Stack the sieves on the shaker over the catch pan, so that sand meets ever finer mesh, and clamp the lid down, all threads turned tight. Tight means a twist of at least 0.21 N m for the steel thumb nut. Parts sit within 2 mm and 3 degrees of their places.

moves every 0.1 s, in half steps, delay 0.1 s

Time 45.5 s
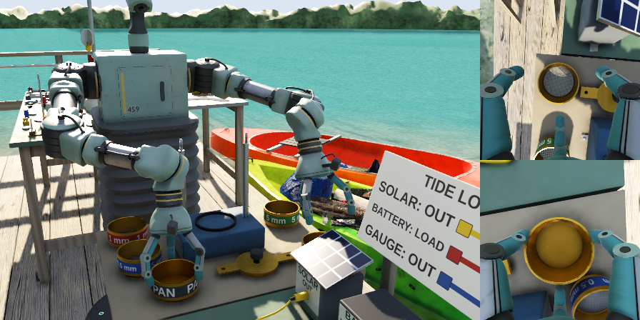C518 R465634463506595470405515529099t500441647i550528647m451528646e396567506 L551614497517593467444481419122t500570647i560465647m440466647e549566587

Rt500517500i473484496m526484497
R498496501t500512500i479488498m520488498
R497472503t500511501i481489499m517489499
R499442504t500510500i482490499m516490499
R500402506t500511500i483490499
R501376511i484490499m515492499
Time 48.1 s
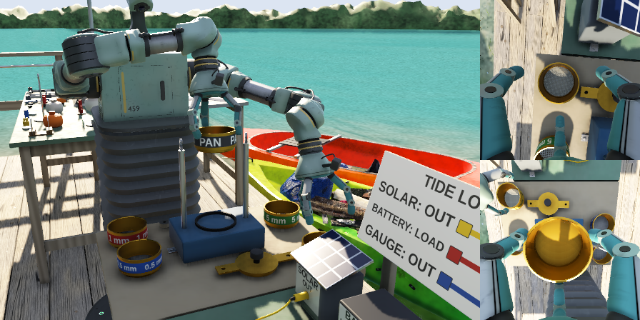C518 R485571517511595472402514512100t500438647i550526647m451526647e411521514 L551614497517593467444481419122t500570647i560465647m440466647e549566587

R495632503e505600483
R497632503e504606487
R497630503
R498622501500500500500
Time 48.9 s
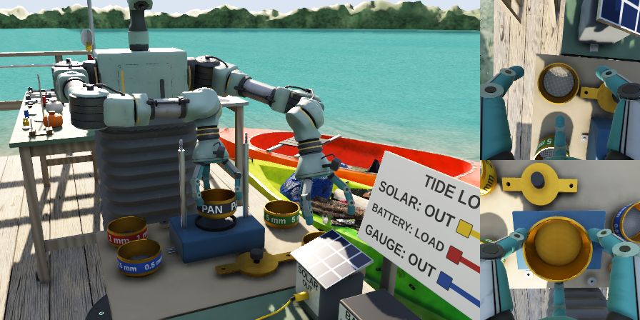C518 R485613517510595472402514512100t500437647i550526647m451525647e412551511 L551614497517593467444481419122t500570647i560465647m440466647e549565587

hold
hold
hold
Rt500513501m512489499
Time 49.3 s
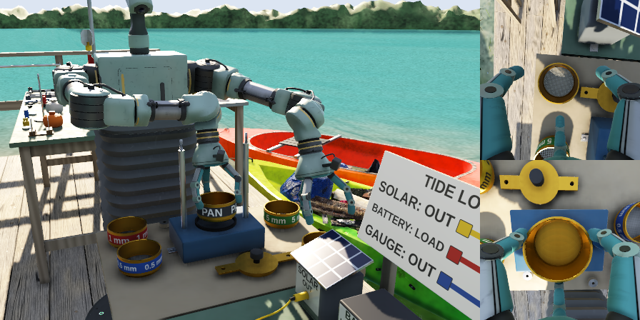C518 R485614517511595472402514512100t500438647i550526647m451526647e412551511 L551614497517593467444481419122t500570647i560465647m440466647e549566587

hold
R496494501
Rt500516500m512490499
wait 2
R496496501504500501500t500513500i486487498
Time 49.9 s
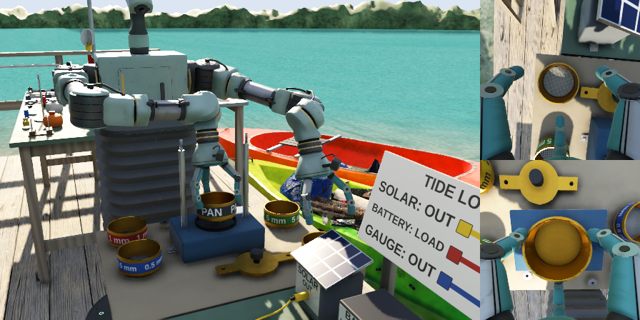C518 R484614517510595472402514512100t500437647i550525647m451525647e412551511 L551614497517593467444481419122t500570647i560465647m440466647e549566587

R494498500508500502500
R494498500510500503500
R494500500508500502500i488488499m511492499
R496502501t500513501m510492499
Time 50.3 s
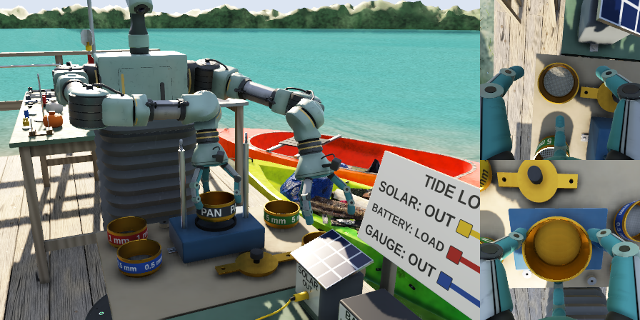C518 R484614517509596475402513513100t500437647i550525647m451524647e412551510 L551614497517593467444481419122t500570647i560465647m440466647e549566587

R496506501
R496512501t501512501i489489499m509493500
R496516501
R498516501t501514501
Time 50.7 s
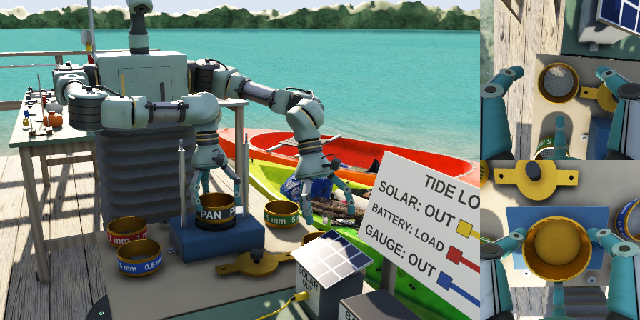C518 R484615517509597477402512513100t500436647i550525647m451524647e411553510 L551614497517593467444481419122t500570647i560465647m440466647e549566587

R498514501500500500500t500511501i492492500m507494500
R498510501t500504500i497497500m502498500
R498506501t500499500i501500500m499500500
Rt500498500i502501500m498501500
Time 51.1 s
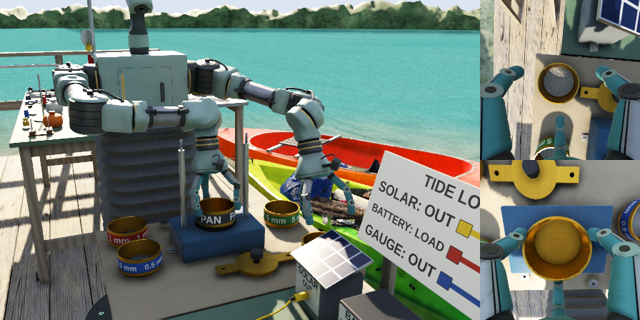C518 R484618517508597477402512513101t500436647i551525647m451524647e411555510 L551614497517593467444481419122t500570647i560465647m440466647e549566587

R498500501t500497500i503501500m497502500
Rt500496500i503502500m496502500
Rt500492500i508507500m490508500
Rt500496500i507507500m492508500
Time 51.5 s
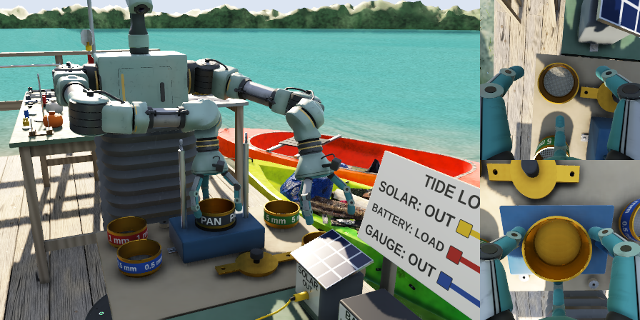C518 R484619517508597477402512513108t500432647i554526647m448526647e411555511 L551614497517593467444481419122t500570647i560465647m440466647e549566587

Rt500500499i505506500
Rt500503500m498503500
Rm500502499
hold
R498492501
R498470501
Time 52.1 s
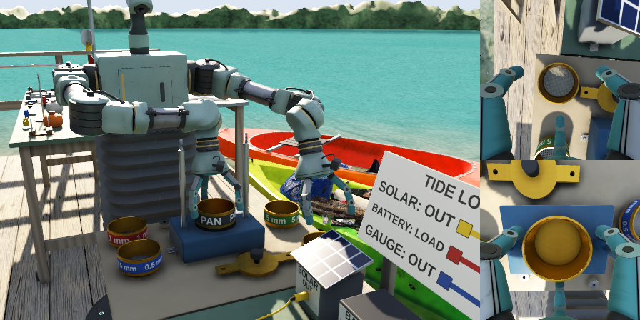C518 R484619517508597477402512513122t500430647i560534647m440534647e411555511 L551614497517593467444481419122t500570647i560465647m440466647e549566587

R498440501
R496406501
R496382501
R496366501
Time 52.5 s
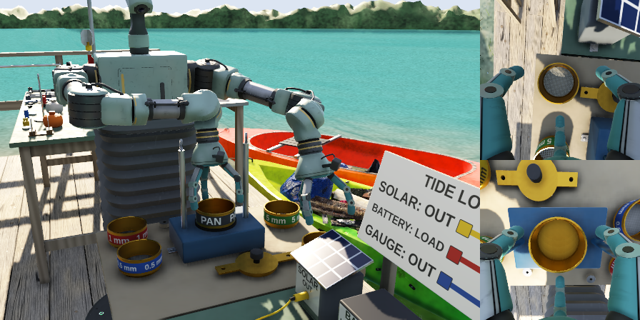C518 R484611517509597477402512513123t500430647i560534647m440535646e411549510 L551614497517593467444481419122t500570647i560465647m440466647e549566587

R497362503e503410511
R498360501e502412515
R498362501e501414519
R490364497500498500500e495414519
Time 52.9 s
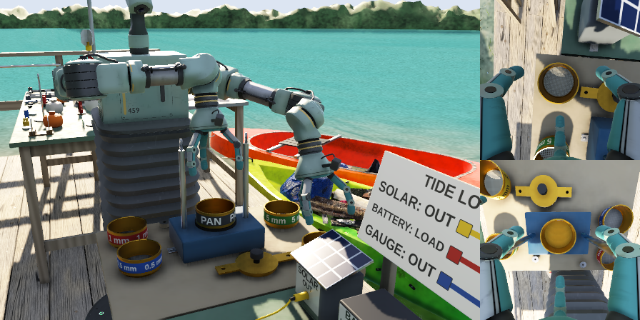C518 R484588517509597477402512513123t500430647i560534647m440535646e411533511 L551614497517593467444481419122t500570647i560465647m440466647e549566587

R480372490498496499500
R450402471493490496500
R421442450487484494500
R398488436485480494500 L496496501
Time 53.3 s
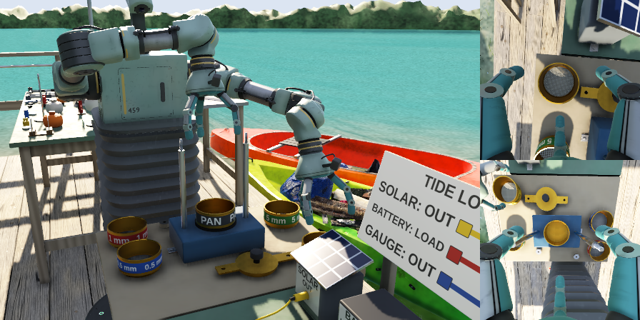C518 R481566515510597476401512510123t500430647i560534647m440535646e407518514 L551614497517593467444481419122t500570647i560465647m440466647e549566587

R391522429486476492500
R395550431488476492500
R400564434490474493500
R409578441491474495500e385582472
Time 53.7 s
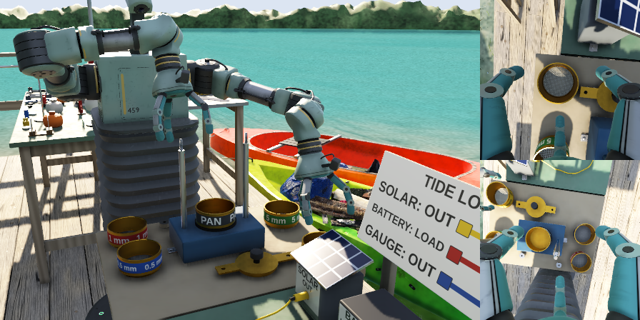C518 R463567503518593470402518496123t500430647i560534647m440535646e384521506 L551614497517593467444481419122t500570647i560465647m440466647e549566587

R418588445493474496500e391590479
R426602452497474497500
R435610459498474499500
R447618466502474501500
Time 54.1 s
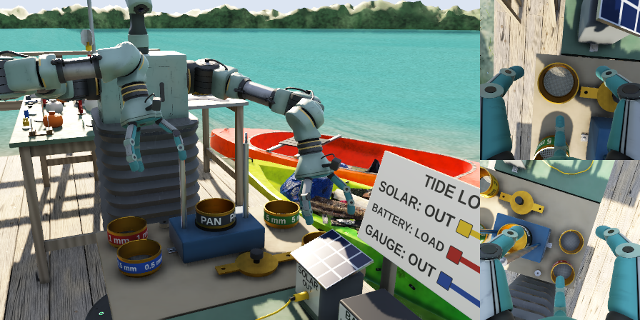C518 R449582492526592469404520479123t500430647i560534647m440535646e364535502 L551614497517593467444481419122t500570647i560465647m440466647e549566587

R460622474503474503500
R470624481503478503500
R479620488503482503500
R487600494
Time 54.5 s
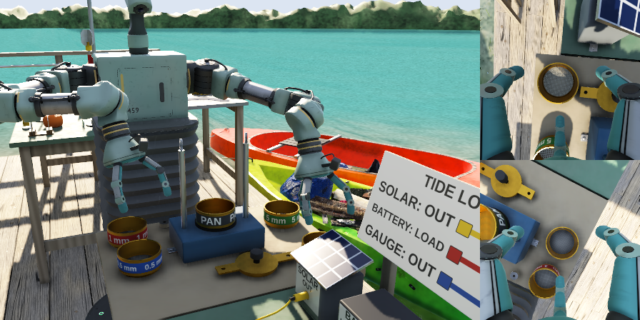C518 R441604487529592475408519465123t500430647i560534647m440535646e354549503 L551614497517593467444481419122t500570647i560465647m440466647e549566587

R492574498
R496540501500498500500
R498516501
hold
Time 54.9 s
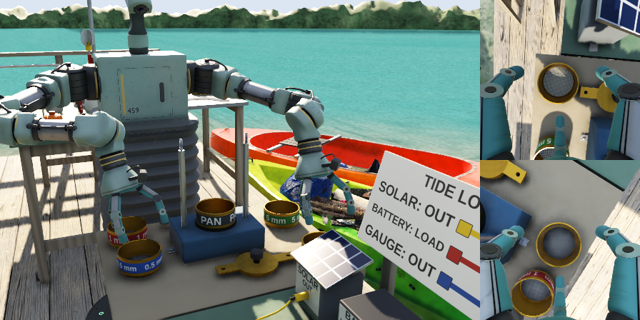C518 R440619486529593477410519461123t500430647i560534647m440535646e352559503 L551614497517593467444481419122t500570647i560465647m440466647e549566587

hold
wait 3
R501496502
hold
hold
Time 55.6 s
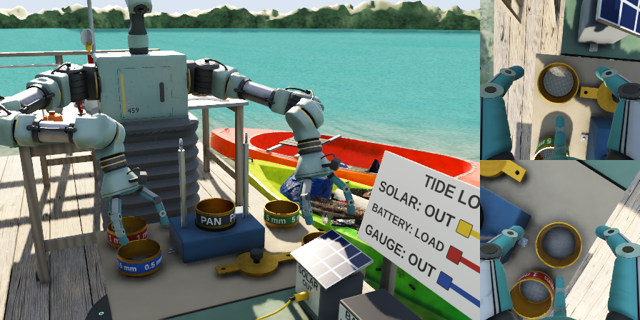C518 R440620486529593477410519460123t500430647i560534647m440535646e352559503 L551614497517593467444481419122t500570647i560465647m440466647e549566587

hold
R499516502501500504500
R501538502504500507500
R501560504506500510500
R501568502506500508500t500504500i497499499m504497500
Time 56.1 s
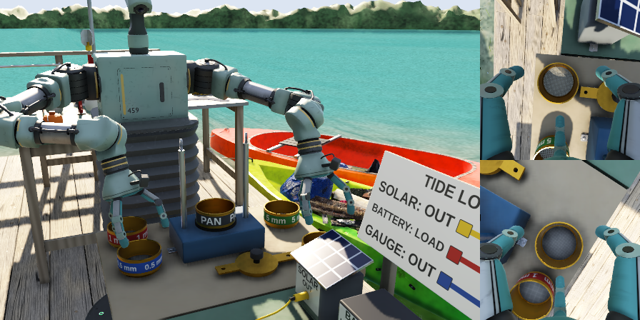C518 R440622486528594478410517460123t500430647i560534647m440535646e354560503 L551614497517593467444481419122t500570647i560465647m440466647e549566587

R499560502505500505500t500512500i491495499m511493500
R499544502503500503500i490495500
R497524503t500508500i495498500m505497500
Rt500500501i495497500m500500501
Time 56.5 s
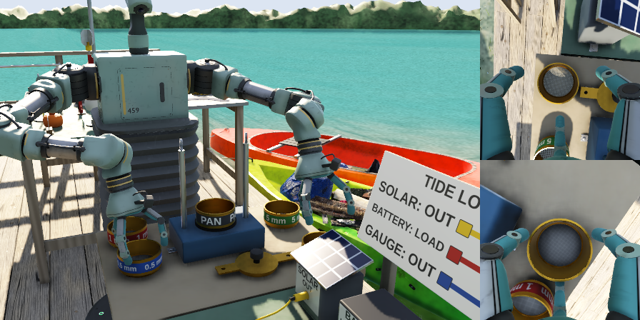C518 R440633486524595481409515461104t500440647i553530646m448530646e357565504 L551614497517593467444481419122t500570647i560465647m440466647e549566587

Rt500507501i481489499m519489499
Rt500524499i463478493m538478492
Rt500538494i451472484m551472482
Rt500535495i455476487m545475485
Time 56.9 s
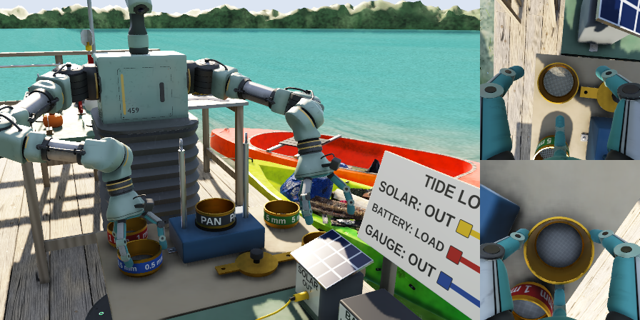C518 R440634486523595482409515461100t500440647i550528646m451527647e357566504 L551614497517593467444481419122t500570647i560465647m440466647e549566587

Rt500529497i460479490m540478489
Rt500524498i466481493m534481492
Rt500518499i472484496m529484495
R499494502t500513500i479488498m521488497
R499470502t500510500i482490499m518489498
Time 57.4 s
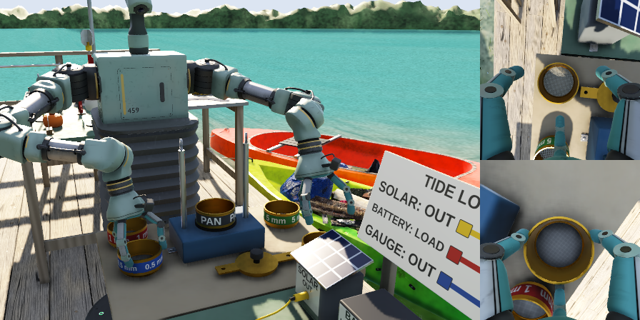C518 R440634486523596482409515461099t500440647i550528646m451527647e357566504 L551614497517593467444481419122t500570647i560465647m440466647e549566587

R499440502500502500500t500509501i484491500m516491499
R502402501498504499500t500509501i486492500m515492499
R501378504500506500500t500510501
R505362505500508500500t500513500i483491499m517490499
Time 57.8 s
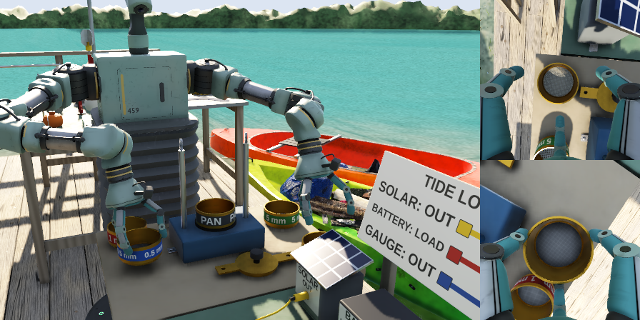C518 R440624486523595481409514462100t500438647i550527647m451527647e357561503 L551614497517593467444481419122t500570647i560465647m440466647e549566587

R504358507500510500500t500515500i480489498m520489498
R508360509500514500500t500516500i479488498m521488498
R509360511500516500500
R511362512500518500500
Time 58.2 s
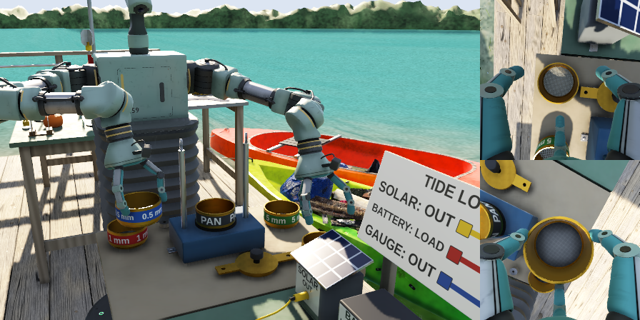C518 R442600487522595479406515469100t500439647i550527647m451527647e358546502 L551614497517593467444481419122t500570647i560465647m440466647e549566587

R515362515500518500500
R522364519500520500500
R532366526501520502500
R546374536499522502500
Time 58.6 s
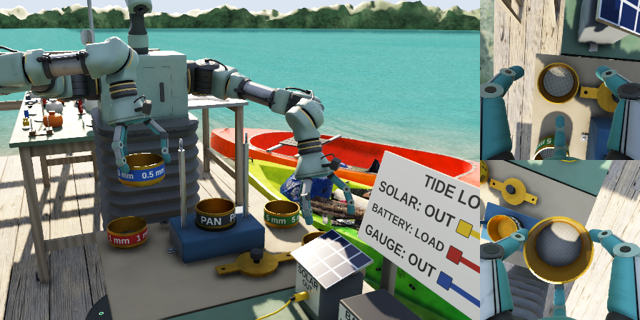C518 R445576489519595477403515480100t500439647i550527647m451527647e362530503 L551614497517593467444481419122t500570647i560465647m440466647e549566587

R560384544500522500500t500515500i481487498m520487498
R573400556500524500500
R586418564500524500500
R598440572500524500500
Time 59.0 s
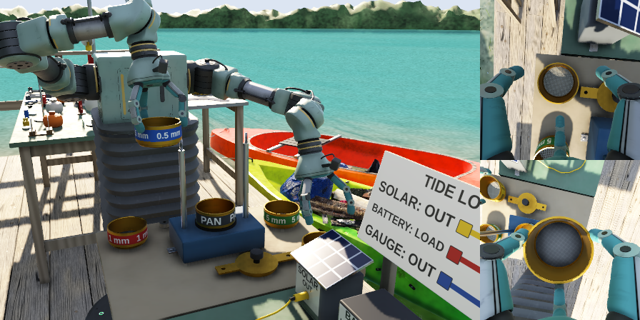C518 R456557497515596475401514493100t500439647i550527647m451527647e375515507 L551614497517593467444481419122t500570647i560465647m440466647e549566587

R605462576500522500500e626472538
R607486576500520500500
R601512575500516500500
R582552561500514500500
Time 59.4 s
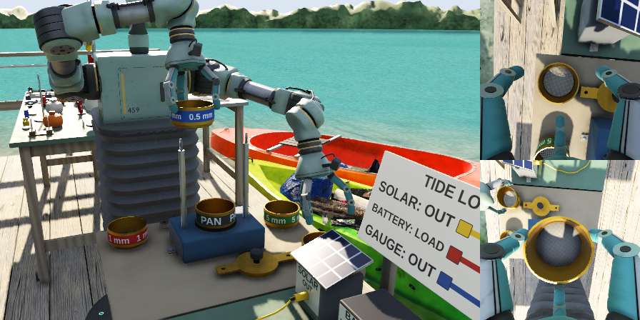C518 R474551510511596474401513507100t500439647i550527647m451527647e397508515 L551614497517593467444481419122t500570647i560465647m440466647e549566587

R558588544t500514500m519487498
R528618525501506498500
R509628511
R499634504e510598472
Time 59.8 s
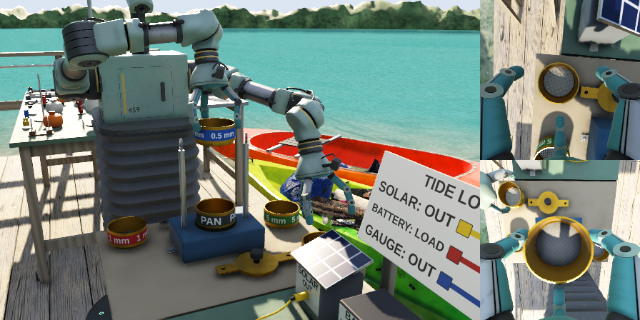C518 R485567517509596473402513512100t500439647i550527647m451526647e410515517 L551614497517593467444481419122t500570647i560465647m440466647e549566587

R496634501i482488499m518487498e511600476
R497632503e508602479
R497622503e508592486
R497600503i483488499e507576491
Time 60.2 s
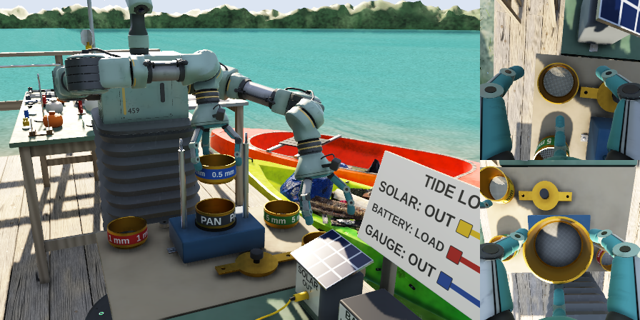C518 R485591517510596473402513513100t500438647i550527647m450526647e412532512 L551614497517593467444481419122t500570647i560465647m440466647e549566587

R496574501e502558494
R496542501
hold
Ri483487498
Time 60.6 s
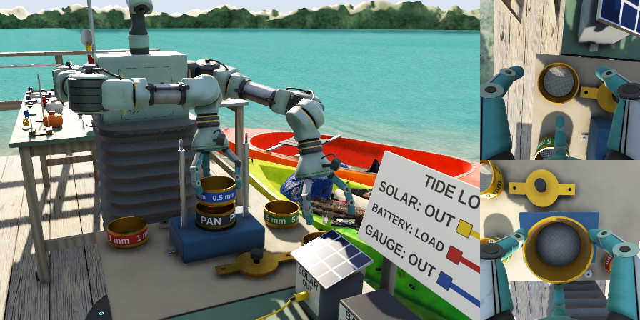C518 R485604517510596473402513512100t500438647i550527647m450526647e412543511 L551614497517593467444481419122t500570647i560465647m440466647e549566587

hold
hold
hold
Ri484487499m518488498
R496496501
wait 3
R496502501498500499500
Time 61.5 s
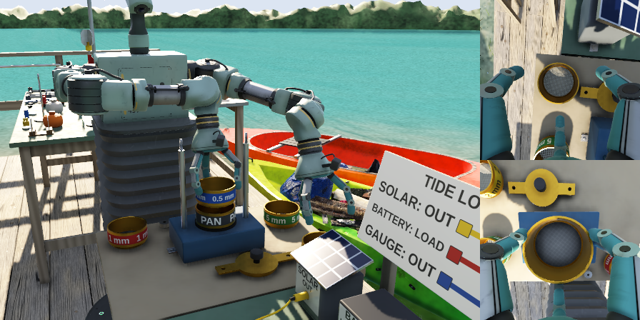C518 R484604517510596473402514512100t500438647i550526647m451526647e412543511 L551614497517593467444481419122t500570647i560465647m440466647e549566587

R493508502m517487498
R493516502
R496518501
R498518501
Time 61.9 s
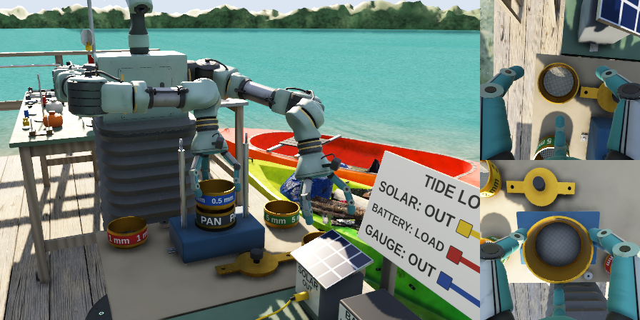C518 R484606517510596473402514512100t500438647i550526647m451525647e412544511 L551614497517593467444481419122t500570647i560465647m440466647e549566587

R498514501t500511501i488490500m513490499
R498510501t500504500i496497500m504497500
R498506501t500499500i501500500m499500500
Rt500498500i502501500m498501500
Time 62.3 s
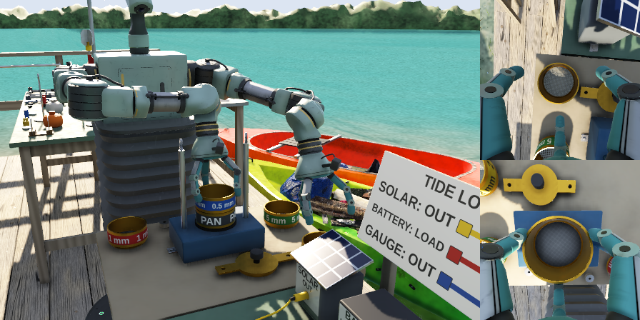C518 R484609517510596473402514512102t500437647i551526647m450526647e412546510 L551614497517593467444481419122t500570647i560465647m440466647e549566587

Rt500497500i503502500m497502500
Rt500497500i503502500m496502500
Rt500493500i508506500m491507500
Rt500496500i507506500m492507500
hold
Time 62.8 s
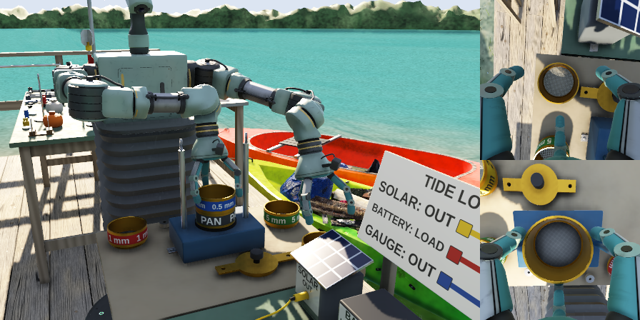C518 R484610517510596473402514512113t500432647i556529647m445529647e412547510 L551614497517593467444481419122t500570647i560465647m440466647e549566587

hold
Ri500501500m500501500
hold
R498494501t500501500
R498470501
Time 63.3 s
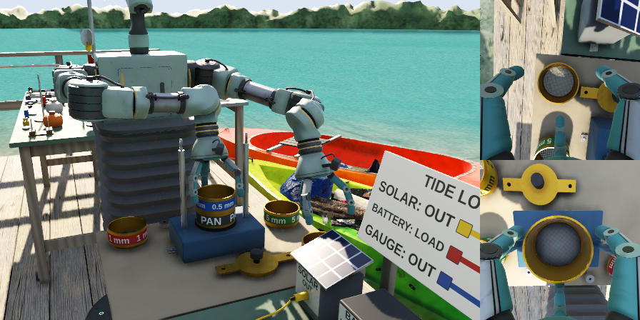C518 R484610517510596473402514512123t500430647i560534647m440534647e412547510 L551614497517593467444481419122t500570647i560465647m440466647e549566587

R498440501
R498404501
R496380501
R496366501
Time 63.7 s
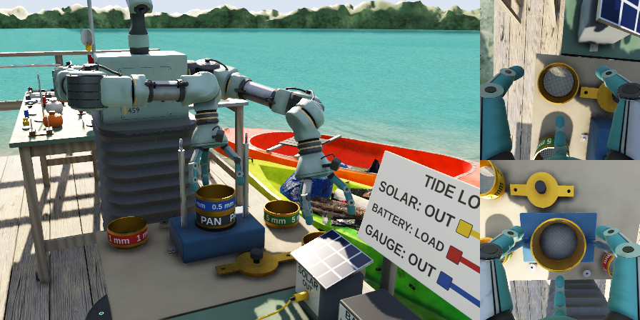C518 R484599517510596473402514512122t500431647i560534647m440534647e412541511 L551614497517593467444481419122t500570647i560465647m440466647e549566587

R495360503e497412518
R493360502e498414522
R487366502e490418522
R457396504500496500500e465434507
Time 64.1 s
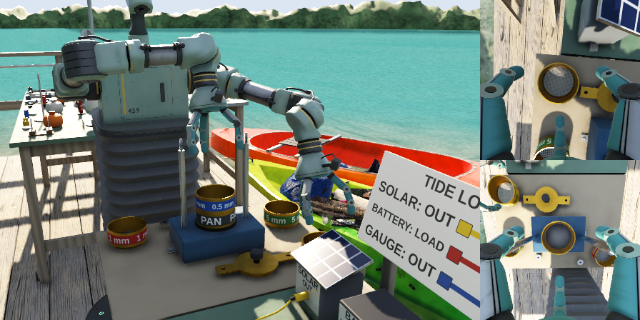C518 R484575517510596473402514512122t500431647i560534647m440534647e410525513 L551614497517593467444481419122t500570647i560465647m440466647e549566587

R424434505500494500500e435460486
R395490505500492500500e410496466
R382534504500492500500e402530456
R382566504502492501500
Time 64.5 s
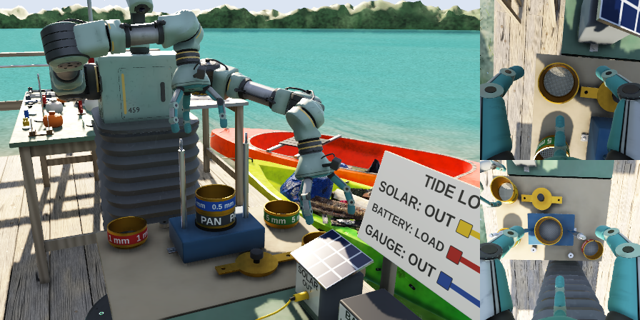C518 R471565518511596473401514509122t500431647i560534647m440534647e400516512 L551614497517593467444481419122t500570647i560465647m440466647e549566587

R388578506502492501500
R394586507502492501500
R398592506500492500500
R403598506500492500500
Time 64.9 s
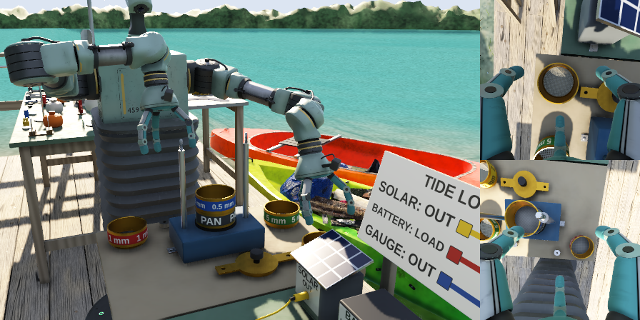C518 R452579518513596474401514504122t500431647i560534647m440534647e383525505 L551614497517593467444481419122t500570647i560465647m440466647e549566587

R407600507500492500500
R409604505502492501500
R413604504502492501500
R424608505502492501500
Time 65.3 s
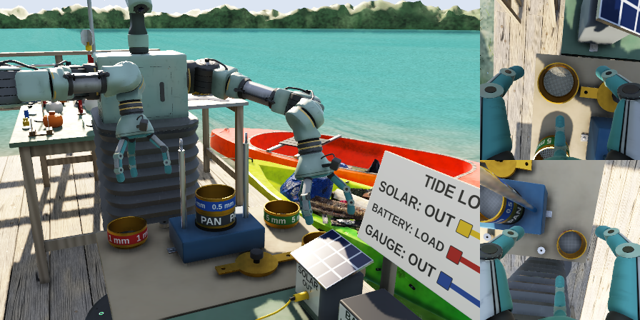C518 R436598519514596475401514499122t500431647i560534647m440534647e367538502 L551614497517593467444481419122t500570647i560465647m440466647e549566587

R436606505500492500500
R457592504
R474570503
R491540504
